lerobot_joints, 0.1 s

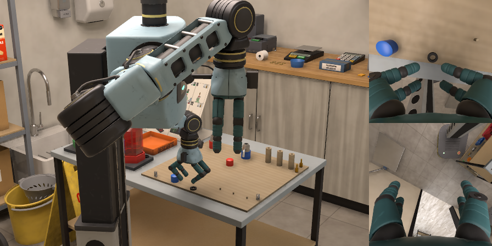R joints 107 104 -70 142 -62 115 134, 241 -341 484, 0 0 -100, 0 100 0, 112, tips 19 -66 131, 19 66 131, -19 66 131, -19 -66 131. L joints -53 -11 29 122 18 -71 124, 100 355 42, 0 0 -100, 91 -40 0, 33, tips 18 24 110, 19 -25 110, -19 -24 110, -19 25 110. Torso joints 859. Base. Camera 256 -1290 839, -10 94 -33, 99 10 -1
{"right_j1.pos": 107.5, "right_j2.pos": 103.9, "right_j3.pos": -70.2, "right_j4.pos": 142.2, "right_j5.pos": -61.8, "right_j6.pos": 115.1, "right_j7.pos": 133.9, "right_grip.pos": 100, "right_thumb_x.pos": 18.6, "right_thumb_y.pos": -65.9, "right_thumb_z.pos": 131.1, "right_index_x.pos": 18.6, "right_index_y.pos": 65.7, "right_index_z.pos": 131.2, "right_middle_x.pos": -18.6, "right_middle_y.pos": 65.7, "right_middle_z.pos": 131.2, "right_ring_x.pos": -18.6, "right_ring_y.pos": -65.7, "right_ring_z.pos": 131.2, "left_j1.pos": -52.9, "left_j2.pos": -10.8, "left_j3.pos": 29.3, "left_j4.pos": 122.4, "left_j5.pos": 18.0, "left_j6.pos": -71.5, "left_j7.pos": 123.8, "left_grip.pos": 29, "left_thumb_x.pos": 18.4, "left_thumb_y.pos": 24.3, "left_thumb_z.pos": 109.5, "left_index_x.pos": 18.6, "left_index_y.pos": -24.6, "left_index_z.pos": 109.8, "left_middle_x.pos": -18.6, "left_middle_y.pos": -24.5, "left_middle_z.pos": 109.7, "left_ring_x.pos": -18.6, "left_ring_y.pos": 24.6, "left_ring_z.pos": 109.6, "t1.pos": 858.8, "forward.pos": 0.0, "left.pos": 0.0, "turn_left.pos": 0.0}

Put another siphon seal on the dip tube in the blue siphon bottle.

{"right_j1.pos": 107.5, "right_j2.pos": 103.9, "right_j3.pos": -70.2, "right_j4.pos": 142.2, "right_j5.pos": -61.8, "right_j6.pos": 115.1, "right_j7.pos": 133.9, "right_grip.pos": 100, "right_thumb_x.pos": 18.6, "right_thumb_y.pos": -65.8, "right_thumb_z.pos": 131.2, "right_index_x.pos": 18.6, "right_index_y.pos": 65.7, "right_index_z.pos": 131.2, "right_middle_x.pos": -18.6, "right_middle_y.pos": 65.7, "right_middle_z.pos": 131.2, "right_ring_x.pos": -18.6, "right_ring_y.pos": -65.7, "right_ring_z.pos": 131.2, "left_j1.pos": -52.7, "left_j2.pos": -10.8, "left_j3.pos": 29.4, "left_j4.pos": 122.0, "left_j5.pos": 18.1, "left_j6.pos": -71.2, "left_j7.pos": 123.7, "left_grip.pos": 29, "left_thumb_x.pos": 18.5, "left_thumb_y.pos": 24.0, "left_thumb_z.pos": 109.8, "left_index_x.pos": 18.6, "left_index_y.pos": -24.8, "left_index_z.pos": 109.8, "left_middle_x.pos": -18.6, "left_middle_y.pos": -24.3, "left_middle_z.pos": 109.8, "left_ring_x.pos": -18.6, "left_ring_y.pos": 24.4, "left_ring_z.pos": 109.6, "t1.pos": 858.7, "forward.pos": 0.0, "left.pos": 0.0, "turn_left.pos": 0.0}
